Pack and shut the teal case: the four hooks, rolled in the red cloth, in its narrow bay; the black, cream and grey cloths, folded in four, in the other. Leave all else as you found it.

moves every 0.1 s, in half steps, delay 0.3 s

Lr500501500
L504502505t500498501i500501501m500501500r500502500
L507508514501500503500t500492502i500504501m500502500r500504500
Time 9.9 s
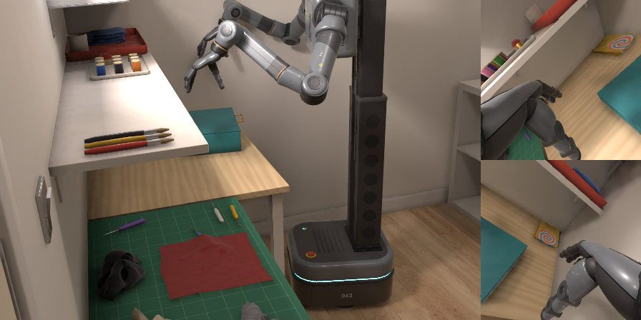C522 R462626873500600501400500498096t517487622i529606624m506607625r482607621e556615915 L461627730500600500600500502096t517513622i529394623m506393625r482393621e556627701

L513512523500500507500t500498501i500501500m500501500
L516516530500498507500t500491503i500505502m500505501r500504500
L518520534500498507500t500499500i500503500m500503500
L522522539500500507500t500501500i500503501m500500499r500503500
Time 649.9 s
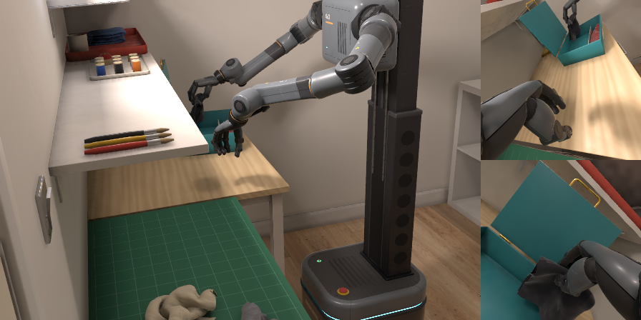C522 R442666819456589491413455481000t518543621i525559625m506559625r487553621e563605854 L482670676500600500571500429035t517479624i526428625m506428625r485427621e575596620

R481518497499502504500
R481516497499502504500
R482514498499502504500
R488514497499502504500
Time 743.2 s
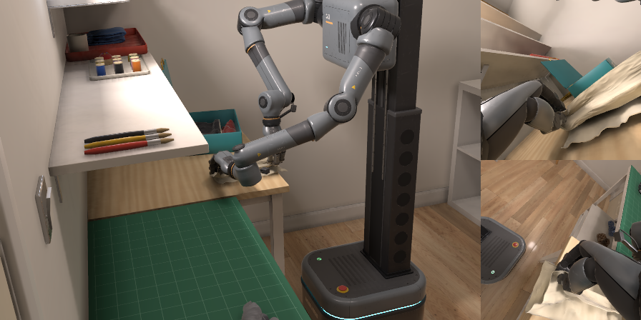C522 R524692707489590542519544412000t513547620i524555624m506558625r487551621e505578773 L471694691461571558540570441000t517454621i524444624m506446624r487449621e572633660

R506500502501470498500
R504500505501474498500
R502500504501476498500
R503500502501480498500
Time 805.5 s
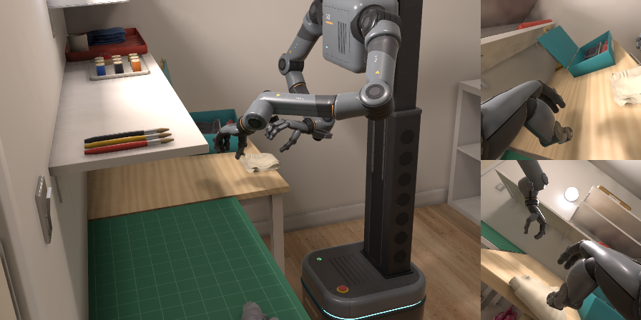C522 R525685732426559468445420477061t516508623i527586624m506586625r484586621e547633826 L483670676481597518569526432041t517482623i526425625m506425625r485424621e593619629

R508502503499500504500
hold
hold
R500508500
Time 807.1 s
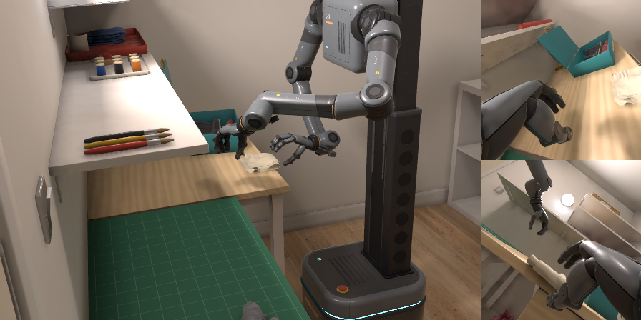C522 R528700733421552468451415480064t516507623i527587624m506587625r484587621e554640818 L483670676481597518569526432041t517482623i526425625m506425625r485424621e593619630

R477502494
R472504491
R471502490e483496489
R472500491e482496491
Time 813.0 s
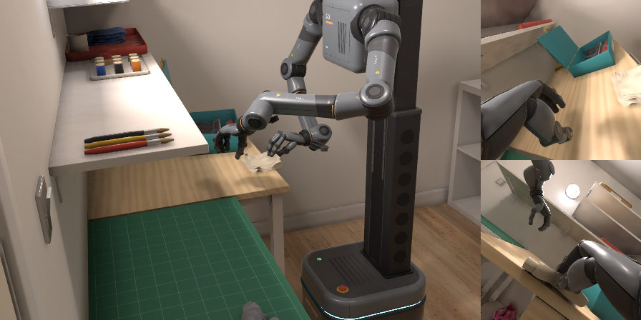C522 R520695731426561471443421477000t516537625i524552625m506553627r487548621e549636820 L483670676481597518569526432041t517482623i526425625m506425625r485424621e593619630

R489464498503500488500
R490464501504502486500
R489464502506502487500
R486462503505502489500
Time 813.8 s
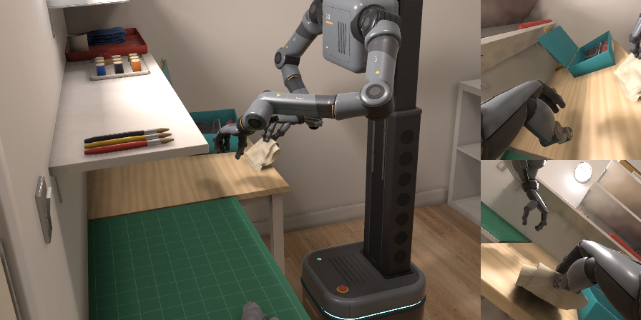C522 R516679731440576477429435472000t516537625i524552625m506553627r487548621e544627830 L483670676481597518569526432041t517482623i526425625m506425625r485424621e593619629

R479456510504502486500
R478458512506502487500
R476458510506504487500
R475458512504504486500
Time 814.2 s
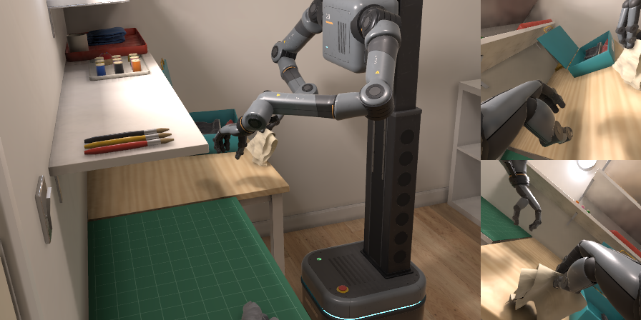C522 R512669733448583481421445472000t516537625i524552625m506553627r487548621e541622834 L483670676481597518569526432041t517482623i526425625m506425625r485424621e593619629

R474460514503502488500
R474466514505502489500e483466515
R474470517504502491500
R472474517503502492500
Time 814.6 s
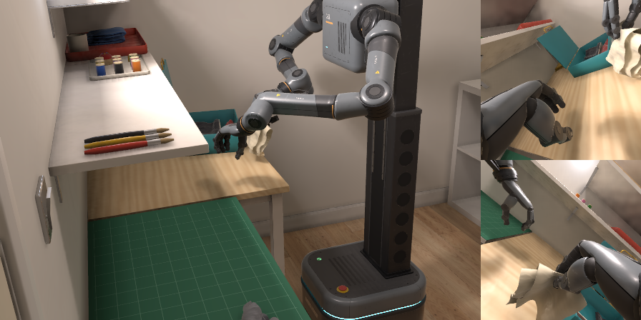C522 R507660736457589485416454472000t516537625i524552625m506553627r487548621e538616838 L483670676481597518569526433041t517482623i526425625m506425625r485424621e593619630

R472478517503502492500
R471482519502504494500
R470486523502504497500
R466488530501504498500
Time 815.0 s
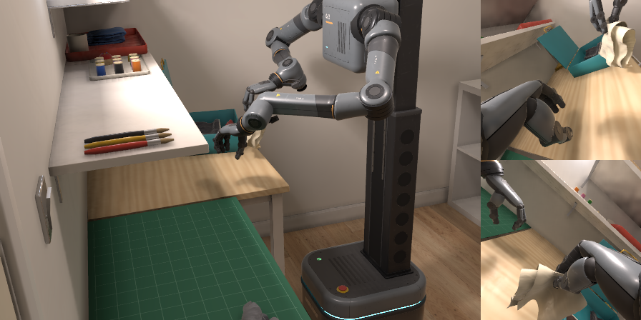C522 R501654739463592488412461472000t516537625i524552625m506553627r487548621e536609842 L483670676481597518569526432041t517482623i526425625m506425625r485424621e593619630

R462488535499504497500
R459488540501504496500e504448527
R457488543
R456488545501502498500
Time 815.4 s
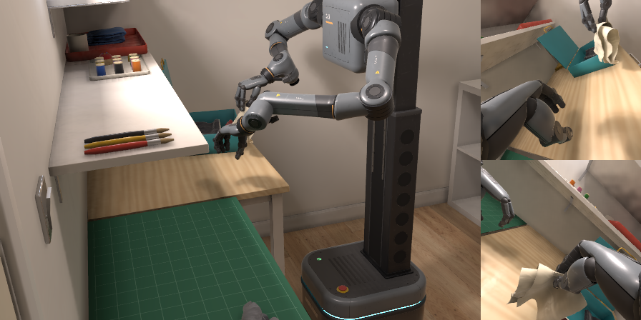C522 R494651745466593490410464474000t516537625i524552625m506553627r487548621e536602846 L483670676481597518569526433041t517482623i526425625m506425625r485424621e593619630

R456490548501504498500
R453492548
R454492547501502498500
R456494545499502497500
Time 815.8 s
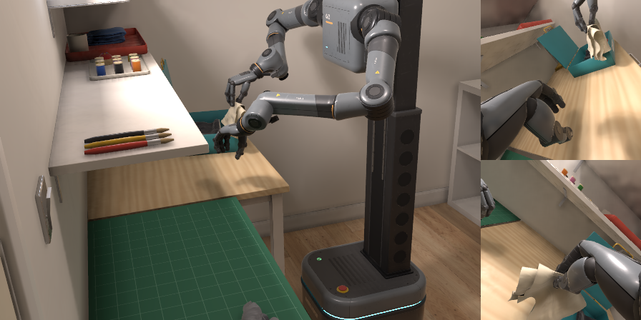C522 R485649754468594491409467475000t516537625i524552625m506553627r487548621e538591851 L483670676481597518569526432041t517482623i526425625m506425625r485424621e593619630

R457494543
R460496538501502498500
R462498535
R463498530500502500500
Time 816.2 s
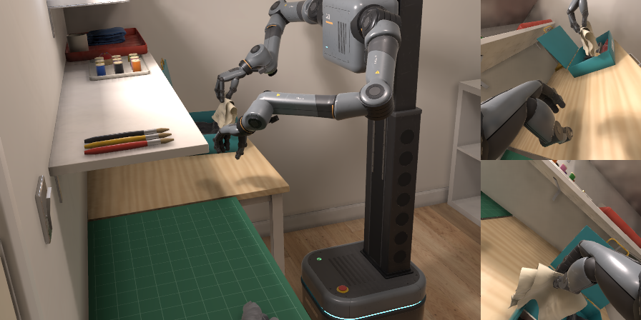C522 R475647765469595492408468476000t516537625i524552625m506553627r487548621e541582855 L483670676481597518569526432041t517482623i526425625m506425625r485424621e593619630

R464500529499502502500
R465504527e496490499
R464508529501500503500
R463508526499500504500
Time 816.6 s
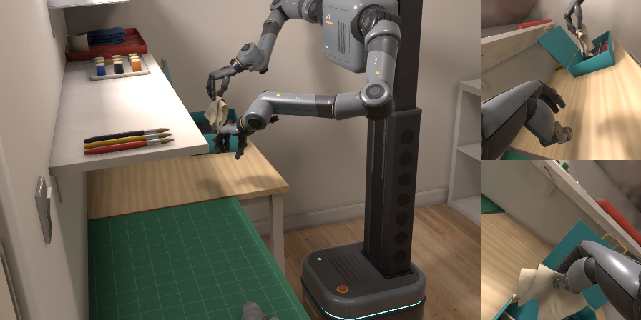C522 R466647772470595493408469477000t516537625i524552625m506553627r487548621e543577856 L483670676481597518569526432041t517482623i526425625m506425625r485424621e593619630

R466508525
R467508524
R469510520499502502500
R473510518
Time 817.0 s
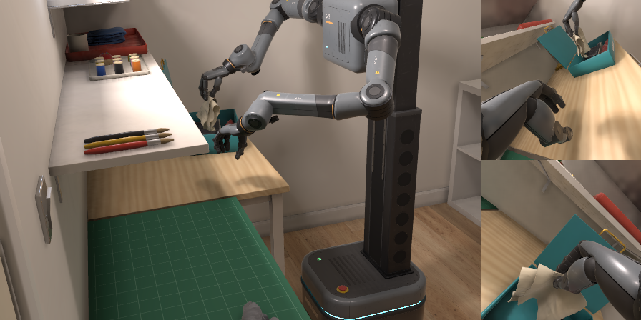C522 R458649778468594492408467478000t516537625i524552625m506553627r487548621e542576856 L483670676481597518569526432041t517482623i526425625m506425625r485424621e593619630

R476508518
R481506514
R486506510501500503500
R493504503
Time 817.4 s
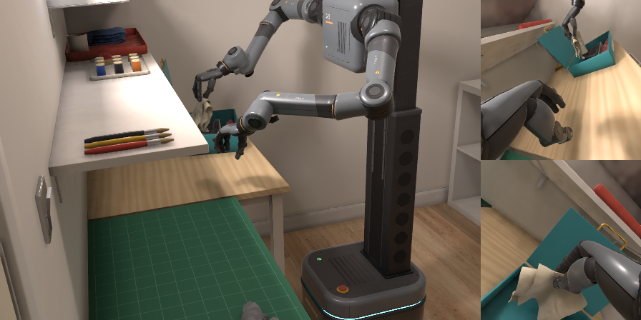C522 R451651782467594492408466479000t516537625i524552625m506553627r487548621e542578856 L483670676481597518569526432041t517482623i526425625m506425625r485424621e593619630

R499502502500500500500
hold
hold
hold
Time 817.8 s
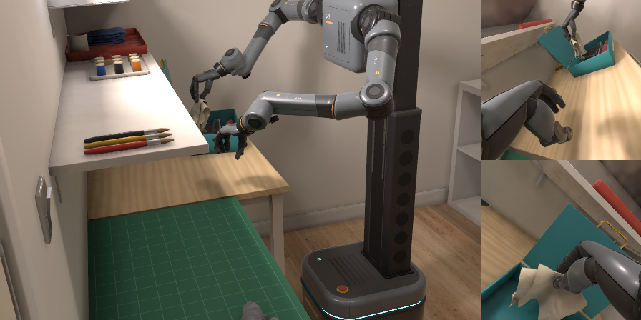C522 R449652784466594492409465479000t516537625i524552625m506553627r487548621e541579855 L483670676481597518569526432041t517482623i526425625m506425625r485424621e593619630

hold
hold
hold
hold
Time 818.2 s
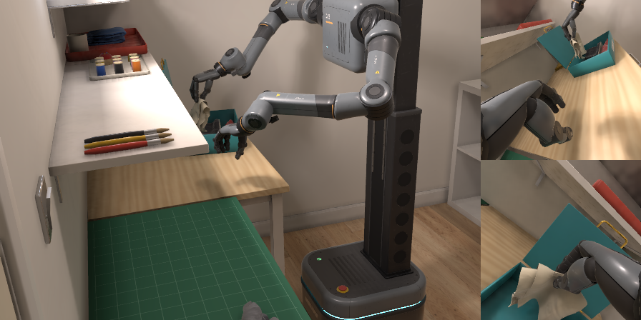C522 R449652784467594492409466479000t516537625i524552625m506553627r487548621e541579856 L483670676481597518569526432041t517482623i526425625m506425625r485424621e593619630

hold
hold
hold
R495506497501500503500
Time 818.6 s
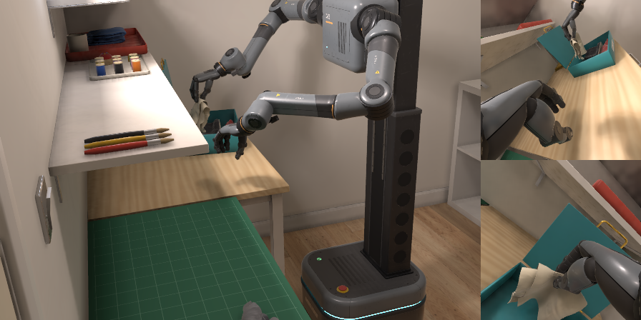C522 R449652784467594492409466479000t516537625i524552625m506553627r487548621e541579856 L483670676481597518569526432041t517482623i526425625m506425625r485424621e593619630

R491514496498500506500
R486520496498500511500
R484524494497500512500
R483528496497500512500
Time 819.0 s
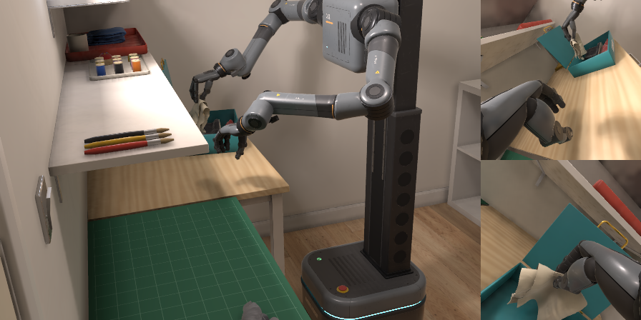C522 R448653783465593492409464478000t516537625i524552625m506553627r487548621e541580855 L483670676481597518569526432041t517482623i526425625m506425625r485424621e593619630

R485528497498500511500
R486524496499500509500
R486522496498498506500
R487524498498498506500
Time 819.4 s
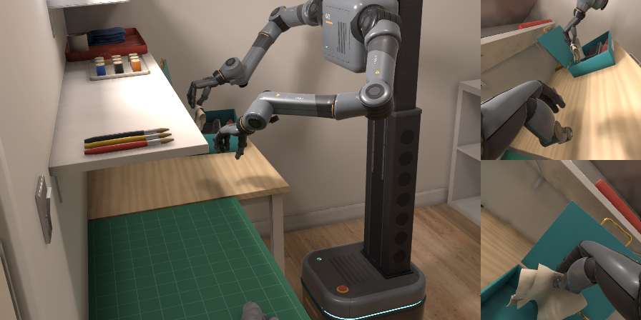C522 R444658783457590490412456480000t516537625i524552625m506553627r487548621e541588854 L483670676481597518569526432041t517482623i526425625m506425625r485424621e593619630

R487526501498500506500
R487522498498500506500e496526488
R489522498e495520489
R494520498501500503500e497518491
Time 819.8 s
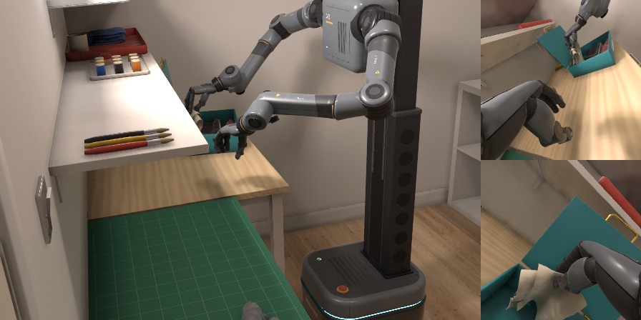C522 R441664782453588489415452479000t516537625i524552625m506553627r487548621e541596852 L483670676481597518569526432041t517482623i526425625m506425625r485424621e593619630

R496516499
R499512502499500502500
R507512500
R512510501
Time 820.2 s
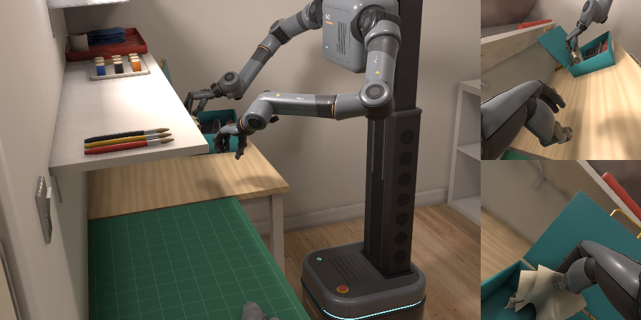C522 R438669782450586489416449480000t516537625i524552625m506553627r487548621e540601849 L483670676481597518569526432041t517482623i526425625m506425625r485424621e593619629

R513506502501500498500
R518506502
R521508502499500497500
R521508502499500497500
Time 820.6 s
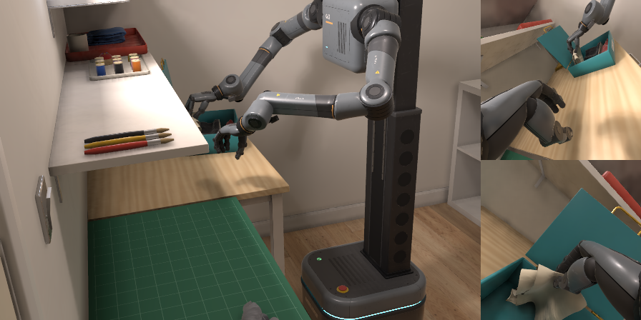C522 R440671782450586488416449480000t516537625i524552625m506553627r487548621e541603849 L483670676481597518569526432041t517482623i526425625m506425625r485424621e593619629

R521506502
R521508502501500498500
R521508502
R519510503501500496500
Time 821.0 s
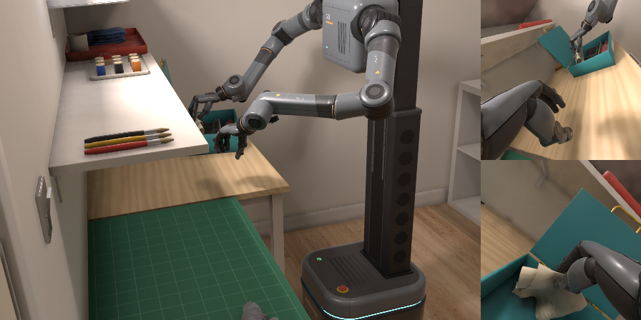C522 R444673782452587489415450480000t516537625i524552625m506553627r487548621e543603850 L483670676481597518569526432041t517482623i526425625m506425625r485424621e593619629

R518510502502500494500
R519512501502500494500
R519512503502500494500
R519512503503500492500
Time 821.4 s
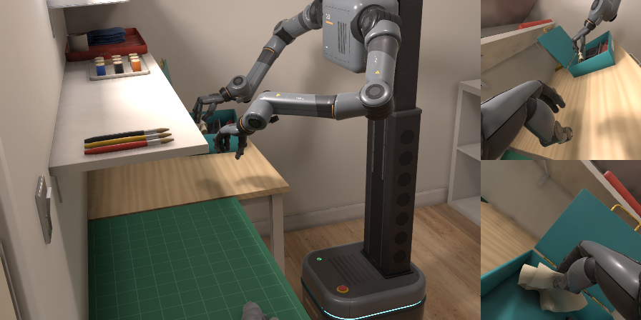C522 R448675783454588489414453480000t516537625i524552625m506553627r487548621e544602852 L483670676481597518569526432041t517482623i526425625m506425625r485424621e593619630

R518512502501500491500e494488501
R514514500502500489500
R513514502502500489500
R512514501502500489500
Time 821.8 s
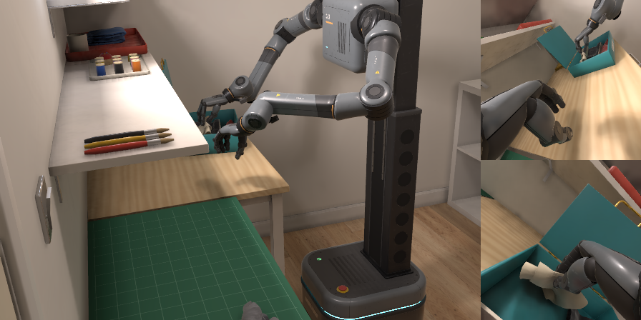C522 R453678783459591490412458479000t516537625i524552625m506553627r487548621e545601852 L483670676481597518569526432041t517482623i526425625m506425625r485424621e593619630

R509514501501500491500
R504516501503500492500
R504518501504500491500
R503518499502500489500
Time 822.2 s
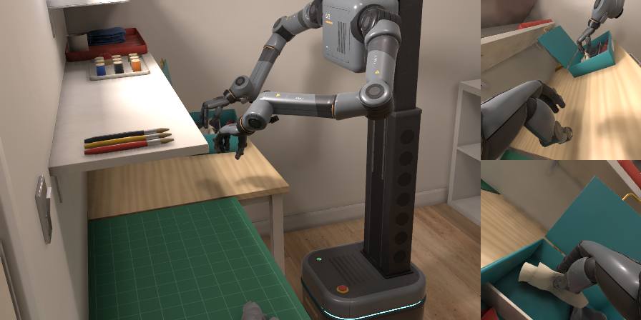C522 R456681784466594492409465478000t516537625i524552625m506553627r487548621e544599852 L483670676481597518569526432041t517482623i526425625m506425625r485424621e593619630

R503520499502500489500
R502522501502500489500
R500522500502500489500
R502522501502502489500
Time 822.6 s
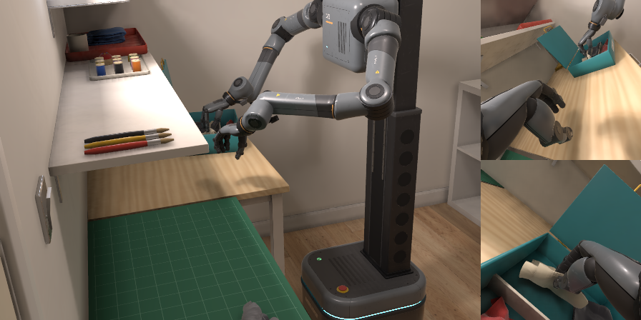C522 R457685784472596493407472478000t516537625i524552625m506553627r487548621e542599852 L483670676481597518569526432041t517482623i526425625m506425625r485424621e593619630

R503520499502502489500
R501518498504500491500
R500516500503500492500
R499514502502500494500
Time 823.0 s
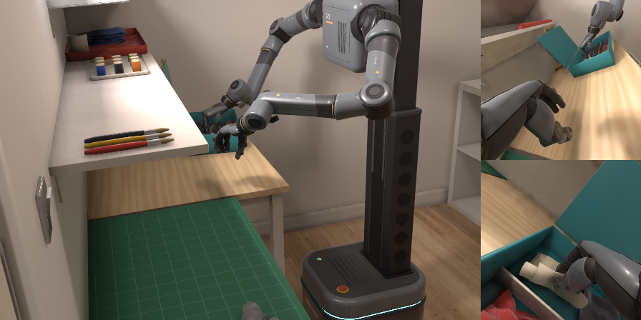C522 R457690784480598495405480478000t516537625i524552625m506553627r487548621e540600850 L483670676481597518569526432041t517482623i526425625m506425625r485424621e593619630

R499510502501500496500
R500506500
hold
hold
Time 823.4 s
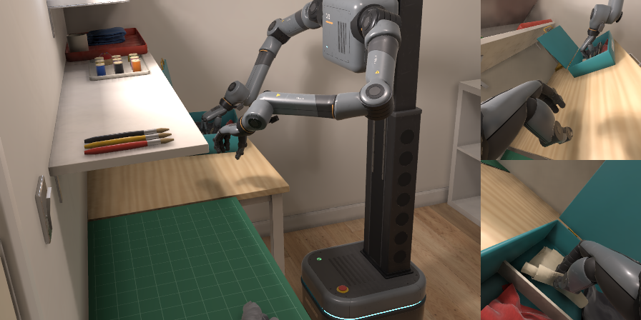C522 R457694784486599497404485477000t516537625i524552625m506553627r487548621e538601848 L483670676481597518569526432041t517482623i526425625m506425625r485424621e593619630

hold
hold
hold
R502500501
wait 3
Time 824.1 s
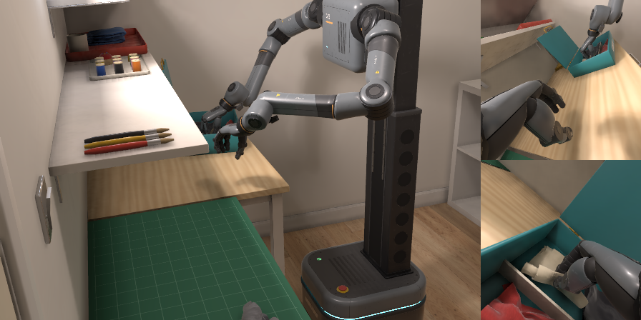C522 R457694784486599497404486477000t516537625i524552625m506553627r487548621e538601848 L483670676481597518569526432041t517482623i526425625m506425625r485424621e593619630

Rt504529488i499485494m500488494r500501500
R500502500t503517494i499493497m500495496r500505500
Rt502503498i500503499m500503497r499509500
Rt501498499i501509501m500505498r499510500
Rt501497499i501508500m500505498
Ri500505499r500503500
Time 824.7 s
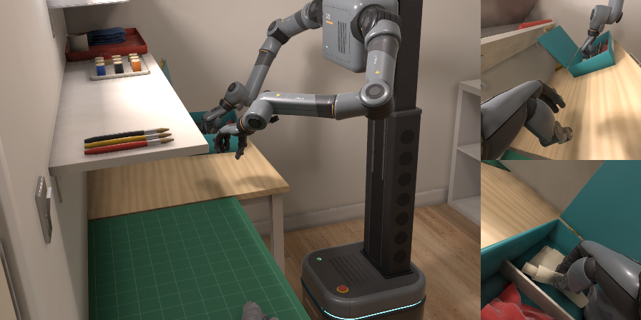C522 R458694784486599497404486477000t516537625i524553625m506554627r487551621e538601848 L483670676481597518569526432041t517482623i526425625m506425625r485424621e593619630

Ri500500499m500501500
hold
Rt500497500i500502500m500503500r500503500
hold
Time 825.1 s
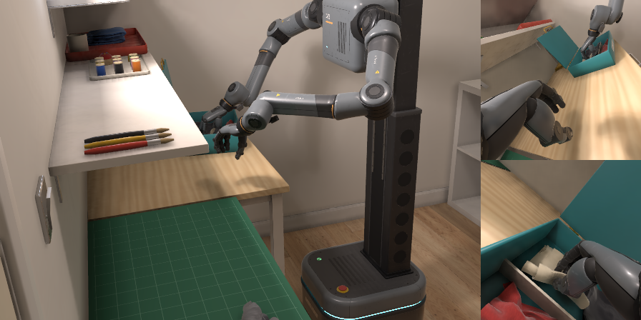C522 R458694784486599497404486477008t517535623i525560625m506559624r486559621e538601848 L483670676481597518569526432041t517482623i526425625m506425625r485424621e593619630

hold
hold
R500500500t500496500i500503500m500504500r500504500
hold
R500502500
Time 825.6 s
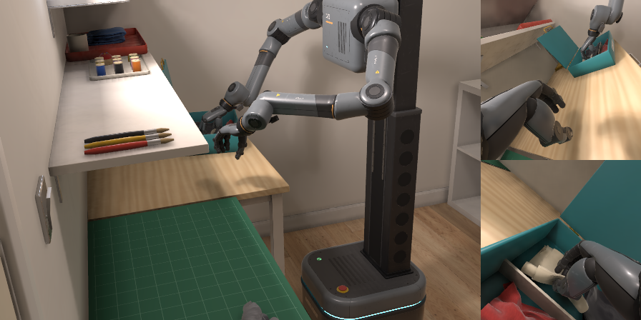C522 R458694784486599497404486477014t517532623i525562625m506562624r486562621e538601848 L483670676481597518569526432041t517482623i526425625m506425625r485424621e593619630

hold
Rt500496500i500504500m500503500r500504500
hold
Rt500497500
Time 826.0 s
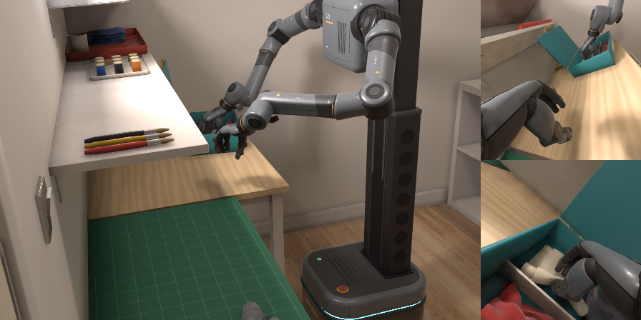C522 R458695784486599497404486477020t517528623i525565625m506566624r486565621e538601848 L483670676481597518569526432041t517482623i526425625m506425625r485424621e593619630

hold
Rt500497500i500504500m500504500r500503500
Rr500503500
hold
hold
